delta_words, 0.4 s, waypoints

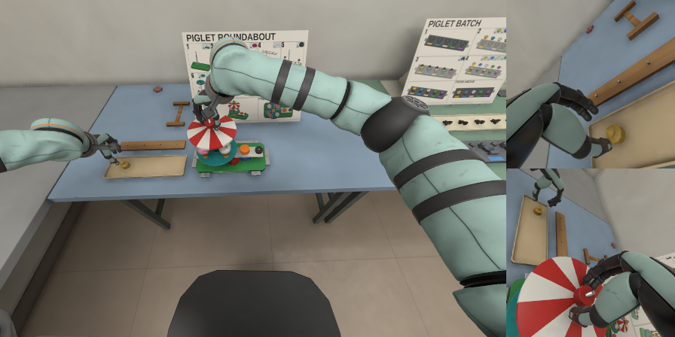R -119 346 374, 0 100 0, -78 0 63, 36, tips 13 15 104, 20 63 105, 5 63 105. L -433 456 343, -3 100 -1, 38 0 -93, 35, tips 12 -15 105, 20 -63 105, 5 -64 105. Base. Head 1 46. Camera 518, 0 84 54, 100 0 0

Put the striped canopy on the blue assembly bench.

R right 0 close 14t500507500i500491500m500491500 L right 0 open 1t500501500i500500500m500500500 B500500500
